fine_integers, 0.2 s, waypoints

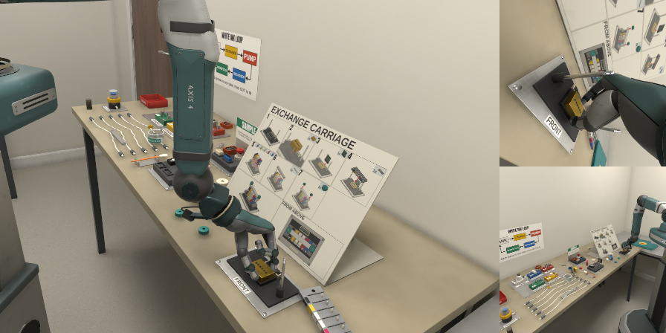R 97 -519 26, -40 -35 -85, 65 -76 0, 18, tips 15 23 124, 15 68 126, 7 45 63. Base. Camera -520 -527 541, 90 8 -42, 12 -99 7
9681,-51861,2606,26696,9920,-7671,1848,1470,2318,12440,1464,6819,12577,677,4514,6263,0,0,0

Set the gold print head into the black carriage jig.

9680,-51869,2794,26702,9927,-7671,2283,1470,1918,12440,1464,7219,12577,678,4467,6298,2,0,3
